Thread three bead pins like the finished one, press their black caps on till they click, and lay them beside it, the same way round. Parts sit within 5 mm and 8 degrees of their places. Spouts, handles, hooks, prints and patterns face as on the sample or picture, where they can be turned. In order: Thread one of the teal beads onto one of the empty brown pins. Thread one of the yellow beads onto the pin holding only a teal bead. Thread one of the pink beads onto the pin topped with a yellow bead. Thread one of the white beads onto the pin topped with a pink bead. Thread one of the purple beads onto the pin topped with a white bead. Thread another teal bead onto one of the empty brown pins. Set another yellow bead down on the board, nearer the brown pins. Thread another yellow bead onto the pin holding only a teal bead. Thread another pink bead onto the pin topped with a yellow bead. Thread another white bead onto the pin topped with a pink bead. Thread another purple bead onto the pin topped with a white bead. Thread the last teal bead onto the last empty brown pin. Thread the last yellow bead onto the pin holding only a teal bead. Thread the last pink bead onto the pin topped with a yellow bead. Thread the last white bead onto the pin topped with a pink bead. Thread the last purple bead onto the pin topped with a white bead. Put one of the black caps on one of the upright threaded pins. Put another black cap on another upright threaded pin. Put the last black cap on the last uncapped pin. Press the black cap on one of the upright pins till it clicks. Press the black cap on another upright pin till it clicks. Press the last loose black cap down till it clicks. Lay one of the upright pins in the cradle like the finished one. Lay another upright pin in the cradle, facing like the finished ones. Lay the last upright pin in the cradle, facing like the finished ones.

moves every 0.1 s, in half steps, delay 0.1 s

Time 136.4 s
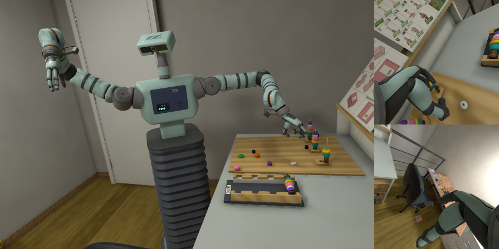C516 R382512468500600500519500402081t513490603i518589604m503590605e350500551 L608604496501600500426501567026t513487591i513435592m506463562e604545584

L393532510499528502500
L395532511499526502500
L395532511501526503500t500499500
L395530511501526503500
L396530510500526500500
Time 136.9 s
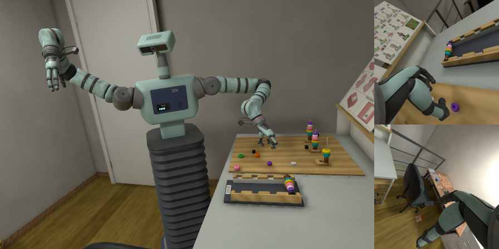C516 R382512468500600500519500402081t513490603i518589604m503590605e350500551 L578614499501600500446500584026t513487591i513435592m506463562e603557583

L396530510500526500500
L399534512501526503500
L408538510501524503500
L435540507500516500500
L464536506500510500500
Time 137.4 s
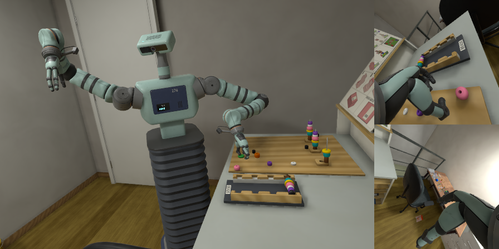C516 R382512467500600500519500402081t513490603i518589604m503590605e350500551 L550624502500600500468500595025t513486591i513435592m506463562e597578576

L485520502
hold
hold
hold
hold
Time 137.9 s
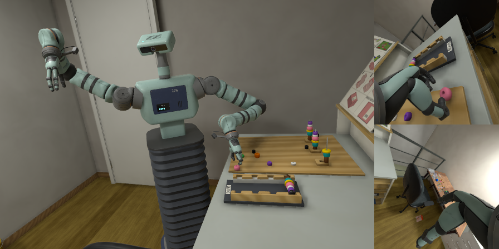C516 R382512468500600500519500402081t513490603i518589604m503590605e350500551 L545629502500600500472500596025t513486591i513435592m506463562e594583575

hold
L502498501
hold
L502498501
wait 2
L501512503
L501528503
L501532503
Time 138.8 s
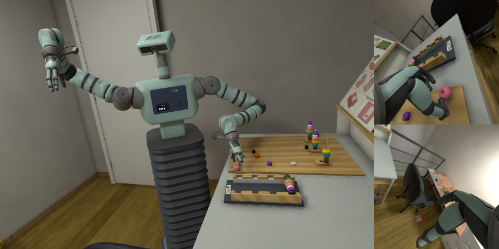C516 R382512467500600500519500402081t513490603i518589604m503590605e350500551 L545632502500600500472500596025t513486591i513435592m506463562e594584576

L500528500t501498500i501503500
L500516500t501493500i501509500
L501504503t501492500i500505499
Lt500498499m500500499
Lt499505500i500501500m499500500
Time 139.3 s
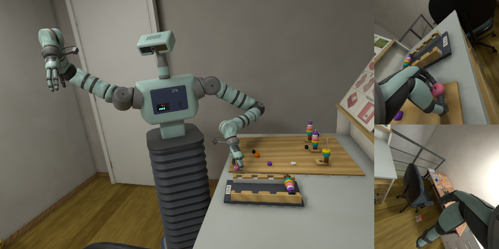C516 R382512467500600500519500402081t513490603i518589604m503590605e350500551 L545637502500600500472500596016t514481591i514440592m506463562e592586577

L500498500t500504499i501504499
Lt500499499i501506498m500500498
Lt500495499i501507498
L502494501t501498501i500500501m500500501
L503480502t500499500i500500501
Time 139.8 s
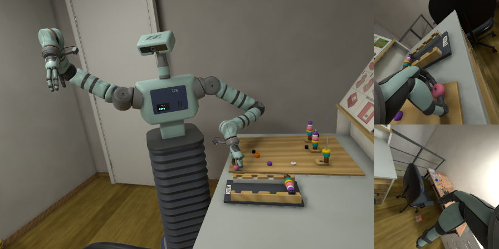C516 R382512467500600500519500402081t513490603i518589604m503590605e350500551 L545637502500600500472500596016t513482590i515444591m505463560e592586577

L509464501t500497499i500503499m500500499
L538452495500498500500t500495498i501506497e531448500
L568448492500496500500
L583454490500494500500t500495499i501508498m500500497
L593462489500494500500
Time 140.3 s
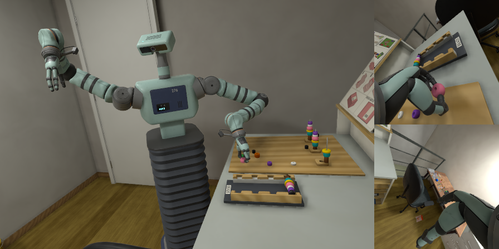C516 R381512467500600500519500402081t513490603i518589604m503590605e350500551 L556627501500600500470500595015t514481590i514444591m505463559e598575578

L596464488500492500500i501508497m500500497
L595466490500492500500t500495498m500500497
L593466489498494499500
L593466489498494499500
L594466487500492500500m500500498
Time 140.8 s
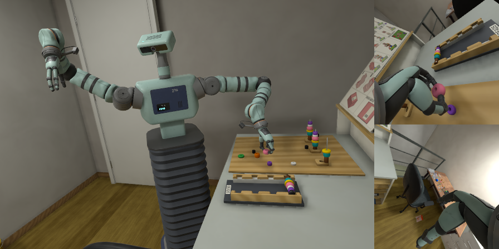C516 R382512468500600500519500402081t513490603i518589604m503590605e350500551 L582617498500600500464500593015t514481591i514444592m505463555e604553584

L593466489500492500500
L595466490499492497500
L595466490499492497500
L593466489500494500500
L593466489500494500500
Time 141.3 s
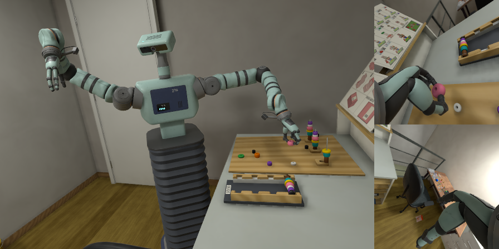C516 R382512467500600500519500402081t513490603i518589604m503590605e350500551 L609609494500600500457500590015t514481591i514444592m505463553e604539585

L593466489501492498500
L593466489499492497500
L592466488498494499500
L586468489500494500500
L567476494501494498500
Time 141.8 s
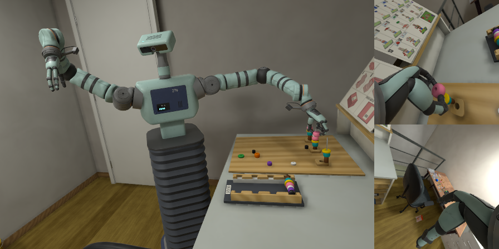C516 R382512467500600500519500402081t513490603i518589604m503590605e350500551 L635600491499600500452500587015t514481591i514444592m505463553e604540581

L543484495
L520490498499498497500
hold
hold
hold
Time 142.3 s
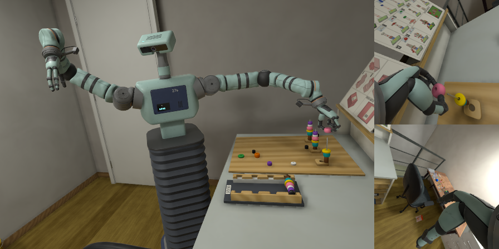C516 R382512467500600500519500402081t513490603i518589604m503590605e350500551 L644597490500600500449500586015t514481591i514444592m505463553e605544577

hold
hold
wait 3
L497510501
L498522499
L500524500
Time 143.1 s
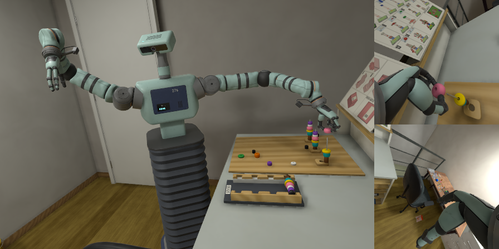C516 R382512467500600500519500402081t513490603i518589604m503590605e350500551 L644599490500600500449500586015t514481591i514444592m505463553e605544577

L500522500
L499526502
L499530502
L499540502
L499550502t499496498i501506497m500499499
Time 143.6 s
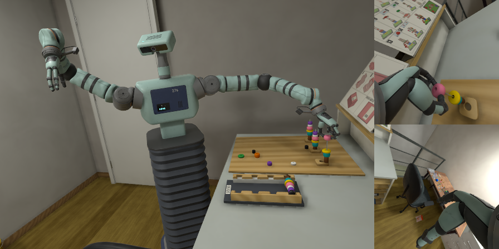C516 R382512467500600500519500402081t513490603i518589604m503590605e350500551 L644607489500600500449500586015t514481591i514444592m505463553e604549576

L499544502500500500500t500499499i501502499m500499500
L499532502t500501500i500499500m500501500
L497518501t500502500i500499500m500501501
L497504501t500503500i500498500
Lt500503500i500498500
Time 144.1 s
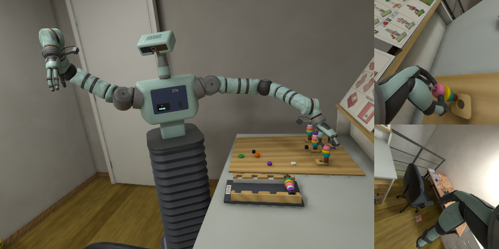C516 R382512467500600500519500402081t513490603i518589604m503590605e350500551 L644618489500600500449500586016t514482591i514442592m505463553e604556575

Lt499506500i499493500m500500501
Lt500504500m500500504
Lt500501499m500500505
L499494502m500500505
L501476503i500500499m500500505
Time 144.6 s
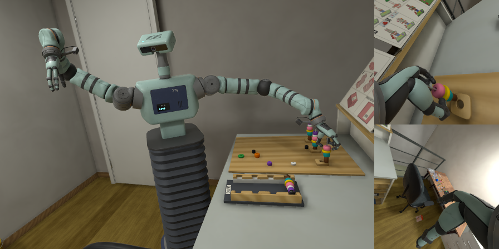C516 R382512467500600500519500402081t513490603i518589604m503590605e350500551 L644618489500600500449500586025t513487591i513435592m505463557e604556575

L504454505
L506432506
L502420508m500500501
L477438514t500498500i500503500
L448470520i500501500
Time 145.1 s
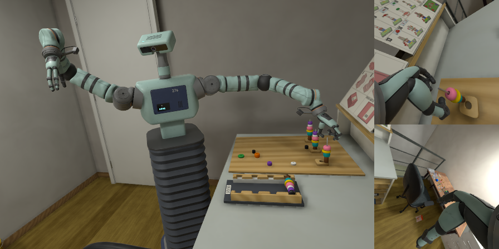C516 R382512467500600500519500402081t513490603i518589604m503590605e350500551 L645605490500600500449500586024t514486590i513436591m505464562e604548577

L430516523i500502500
L421552522
L419568519i500502500
L421570518t500497499i501504499m500500498
L424574517t500501500i500500501m500500501
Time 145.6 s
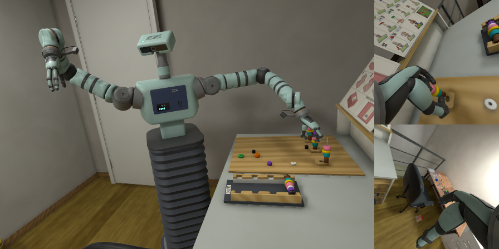C516 R382512468500600500519500402081t513490603i518589604m503590605e350500551 L626611496501600500449501586021t514484590i514438591m505464562e604541584

L432572515t500498500i500502500m500500499
L453560511t500500501i499499501m500500501
L474544508i500499500
L488524504
hold
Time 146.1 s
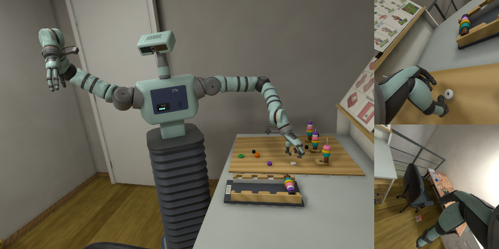C516 R382512468500600500519500402081t513490603i518589604m503590605e350500551 L611629499500600500449500586018t514483591i514439592m505464562e603554586

hold
hold
L500510500
L500526500
L500530500
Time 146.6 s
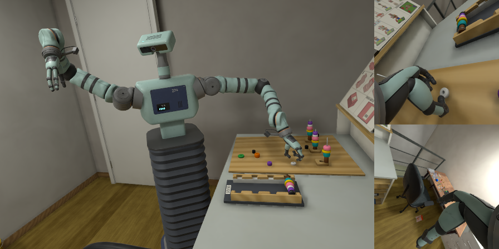C516 R382512468500600500519500402081t513490603i518589604m503590605e350500551 L611633499500600500449500586019t514483591i514438592m505464562e603556586

L500528500t500497500i500503500
L501516503t501491500i501508500
L499504502t501496500i500501500
Lt500497499i500502499m500500499
Lt500504500i500501500m500500501
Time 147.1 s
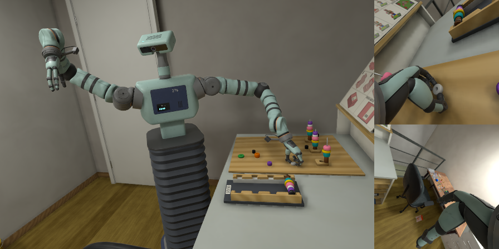C516 R382512468500600500519500402081t513490603i518589604m503590605e350500551 L611638499500600500449500586012t514478591i514442592m505464562e602561586

Lt500502499i501504499m500500499
Lt500498499i501506499m500500498
Lt500496500i500504500m500499500
L500494500t500499500i500499500m500500501
L502478501t500499499i500501499m500500501
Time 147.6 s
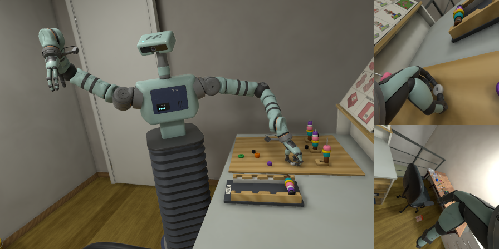C516 R382512468500600500519500402081t513490603i518589604m503590605e350500551 L611638499500600500449500586011t514478591i515446591m505463561e602561586

L507456500t501496498i501504498m500500498
L525434494t501495498i501506498
L545418487m500500497
L557414483t500495499i501506498m500500497
L564416483i501507498
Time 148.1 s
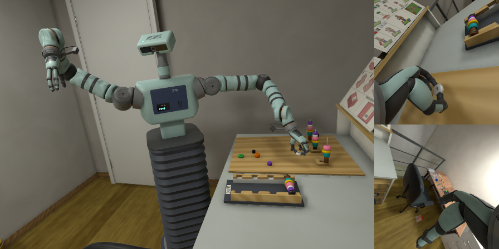C516 R382512468500600500519500402081t513490603i518589604m503590605e350500551 L618623497500600500449500586010t515477590i515446591m505463559e604550585

L567418482m500500497
L568420480
L568422480
L564430483m500500498
L550462486
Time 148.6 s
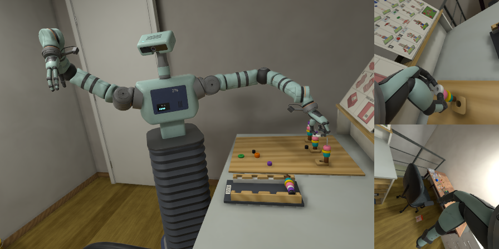C516 R382512467500600500519500402081t513490603i518589604m503590605e350500551 L637601491500600500449500586010t514477591i515446592m505463556e604541581

L533496492
L515504498m500499498
hold
hold
hold
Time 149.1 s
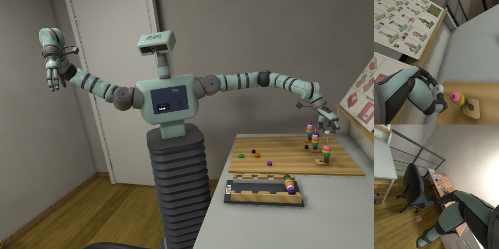C516 R382512467500600500519500402081t513490603i518589604m503590605e350500551 L644599490500600500449500586010t514477591i515446592m505462553e605544577

hold
L500510500
L500522500
L500524500
L499522502
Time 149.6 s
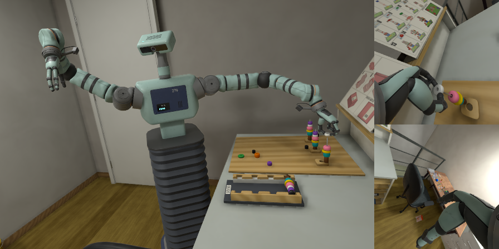C516 R382512467500600500519500402081t513490603i518589604m503590605e350500551 L644603489500600500449500586010t514477591i515446592m505462553e605546577

L499528502
L499534502t500496498i501505498
L498536503t500499499i500502499
L498532503t500501500i500499500
L497518501t500502500i500499500
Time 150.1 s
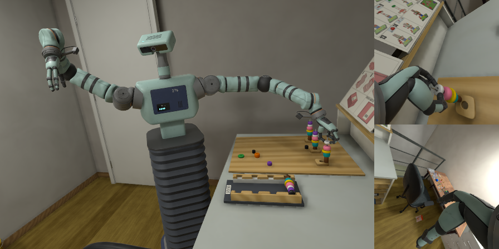C516 R382512467500600500519500402081t513490603i518589604m503590605e350500551 L644612490500600500449500586010t515477591i515446592m505462553e604551576

Lt500503500i500498500
L499498502t500503500i500498499
Lt499506500i499494499m500500501
L499496502t499503500i499494500m500501505
Lm500502506
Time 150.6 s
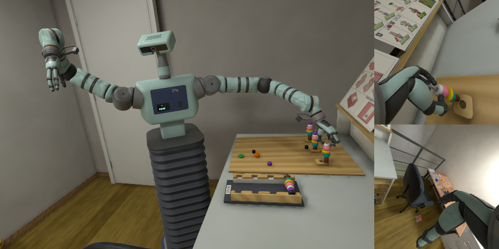C516 R382512467500600500519500402081t513490603i518589604m503590605e350500551 L644614490500600500449500586018t514483591i514441591m505462553e604553575

L499492502m500501506
L502478504m500500505
L504462505
L497446510
L483438516i500501500m500500501
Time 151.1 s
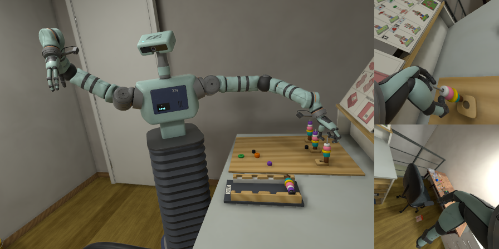C516 R382512467500600500519500402081t513490603i518589604m503590605e350500551 L644609490500600500449500586020t514483591i514438592m505464561e604550576

L453462520
L421496522t500499500
L407516523
L403524521
L404526519
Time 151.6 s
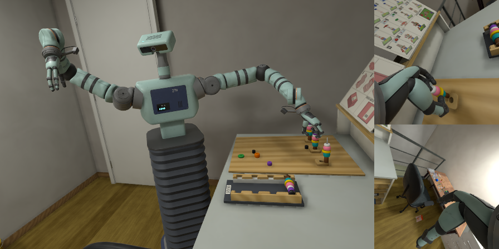C516 R382512468500600500519500402081t513490603i518589604m503590605e350500551 L627605495501600500449501586019t514483591i514439592m505464562e604536583

L406528520
L408528521
L408526521
L408528521
L411536519
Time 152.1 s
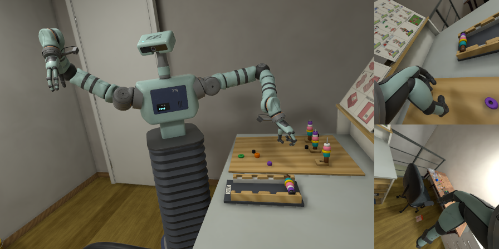C516 R382512467500600500519500402081t513490603i518589604m503590605e350500551 L601614501501600500449501586018t514482591i514439592m505464562e603535586

L425550515
L441560513
L465554507
L486540503
L496520502
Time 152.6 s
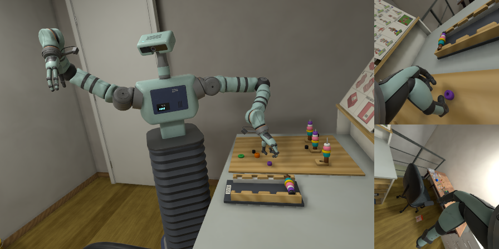C516 R382512468500600500519500402081t513490603i518589604m503590605e350500551 L585628504500600500449500586018t514482591i514439592m505464562e603554586

hold
hold
hold
L502512501
L502528501
L500532500
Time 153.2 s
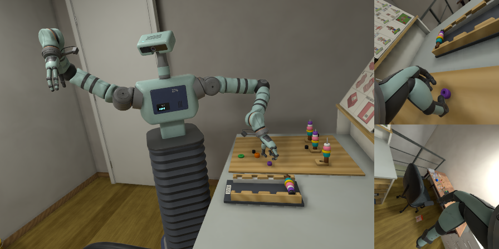C516 R382512468500600500519500402081t513490603i518589604m503590605e350500551 L585631504500600500449500586018t514482591i514439592m505464562e603558587

L499528502t500498500i500503500
L499516502t501492500i501508500
L500504500t500494500i500503500
L500498500t500497499i500502499m500500499
Lt500503500i500501500m500500501
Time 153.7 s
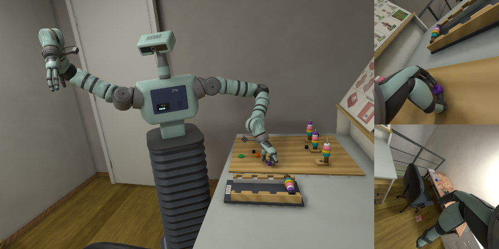C516 R382512468500600500519500402081t513490603i518589604m503590605e350500551 L585637504500600500449500586011t514477591i514444592m505464562e601564587

Lt500502499i501504499m500499500
Lt500499499i501506499m500500498
L502494501t500495498i501507497
L502480501i501505498m500500497
L507464500t501494498i501506498m500500497
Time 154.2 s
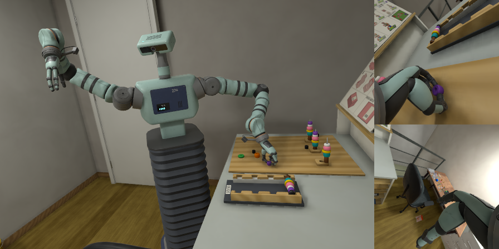C516 R382512468500600500519500402081t513490603i518589604m503590605e350500551 L585637504500600500449500586010t514478590i515447591m505463560e601563587

L530450493
L555440486m500500497
L571442482
L582448480
L585450479t500496498i501507497m500500498
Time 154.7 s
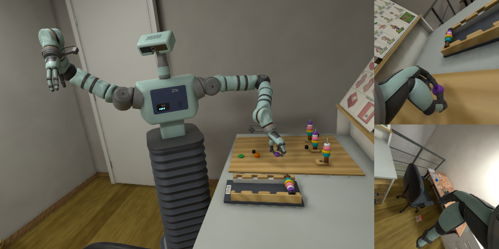C516 R382512468500600500519500402081t513490603i518589604m503590605e350500551 L596624501500600500449500586009t515477590i515446592m505463556e604549586

L585452479
L585452479
L584452481m500499498
L584452481
L582452480
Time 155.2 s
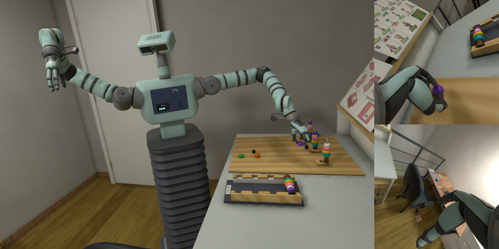C516 R382512467500600500519500402081t513490603i518589604m503590605e350500551 L620611495500600500449500586009t515477590i515446592m505463554e604538584

L581454481
L577456481
L558466486
L537476492
L518486497
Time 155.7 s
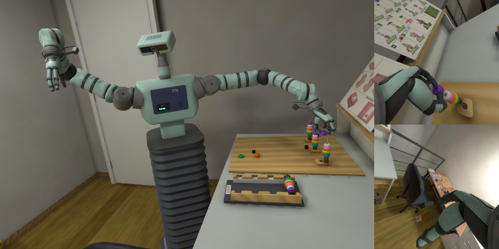C516 R382512467500600500519500402081t513490603i518589604m503590605e350500551 L641600490499600500449500586010t515477590i515446592m505462553e605542578

L504494500
hold
hold
L499508502
L499518502
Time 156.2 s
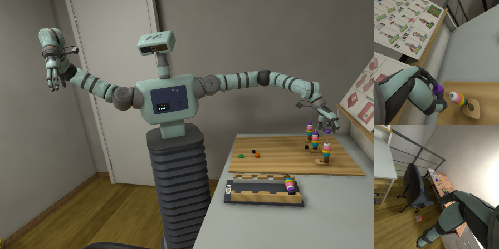C516 R382512467500600500519500402081t513490603i518589604m503590605e350500551 L644599490500600500449500586010t515477590i515446592m505462553e605543577

L499520502
L499520502
L499522502
L497524501t499497499i501506498
L497526501t500499499i500502499
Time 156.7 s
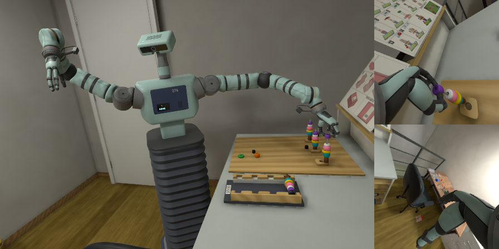C516 R382512467500600500519500402081t513490603i518589604m503590605e350500551 L644605490500600500449500586010t515477590i515446592m505462553e605546576

L499524502t500501500i500499500
L499514502t500502500
L499504502500500500500t500503500i500498500
Lt500503500i500498499
Lt499505500i499494500m500500501
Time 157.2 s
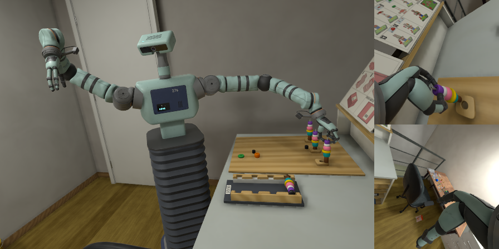C516 R382512467500600500519500402081t513490603i518589604m503590605e350500551 L644611490500600500449500586012t514479591i515445592m505462553e604550575

Lt499503500m500501505
Lm500502506
L499492502i500499500m500501506
L499476502m500500505
L501458503
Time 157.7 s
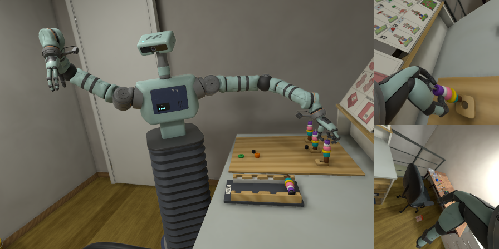C516 R382512467500600500519500402081t513490603i518589604m503590605e350500551 L644611490500600500449500586018t514483590i514439592m505464559e604549575

L509440512
L519432526i500501500m500500501
L538456549500494500500t500499500
L556488569500490500500
L564510576500492500500
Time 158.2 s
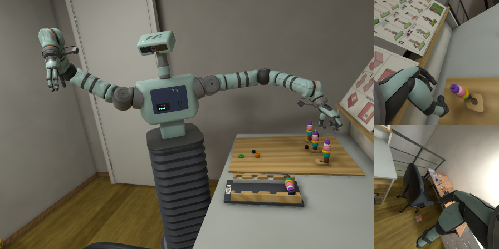C516 R382512467500600500519500402081t513490603i518589604m503590605e350500551 L649598495500600500448500585018t513482590i514440592m505464562e604540580

L565524579500492500500
L562530579500490500500t500499500
L556532581500492500500t501500500
L549532586501492498500t500499500
L542530589503490499500
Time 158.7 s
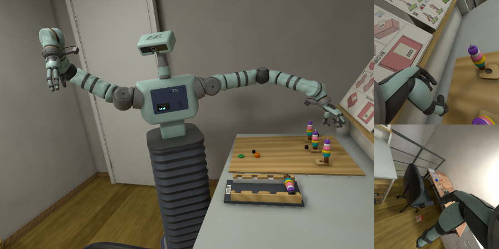C516 R382512468500600500519500402081t513490603i518589604m503590605e350500551 L666605517499600499441500581017t514481590i514440592m505464562e604541586

L536530592503490499500t500498499i500503499
L527530594501492498500t500499500i500501500
L521530597500492500500t500498499i500503499
L515530598500490500500t500501500i500500501e493510538
L509532597501492498500t500500501e487514544
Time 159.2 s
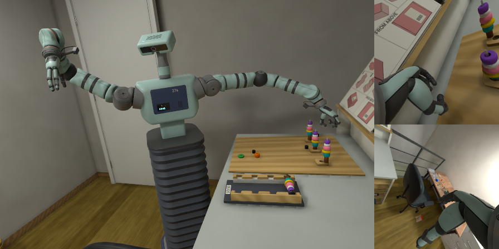C516 R382512468500600500519500402081t513490603i518589604m503590605e350500551 L676614543499600500435500576014t514480590i514442591m505464562e602546595

L505532596501492498500i500499500e484526549
L503534595500492500500
L504538586500492500500t500499500
L501540559
L500534531
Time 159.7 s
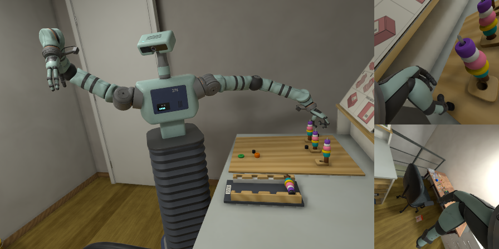C516 R382512468500600499519499402081t513490603i518589604m503590605e350500551 L678625569500600500429500570014t514480591i514442591m505464562e598554607

L500518512502498501500
hold
hold
hold
hold
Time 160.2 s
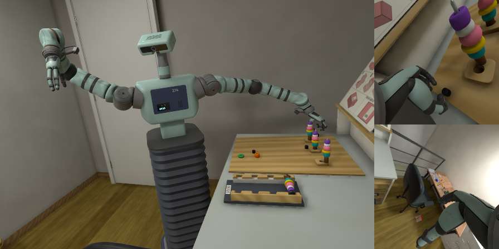C516 R382512468500600500519500402081t513490603i518589604m503590605e350500551 L678630574499600500428500569014t514479591i514442591m505464562e598559607

hold
L499496497
L498496496
hold
hold
hold
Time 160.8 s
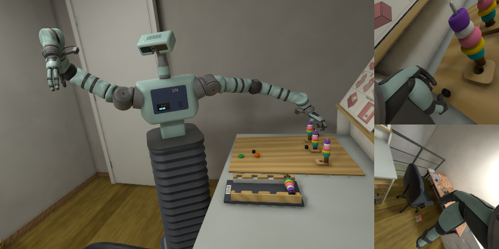C516 R382512468500600500519499402081t513490603i518589604m503590605e350500551 L678630573499600500428500569014t514479591i514442591m505464562e598558607

L498512499
L499528497
L499530497
L498528499t500498499i500502500
L498516499501500498500t501492500i501508501
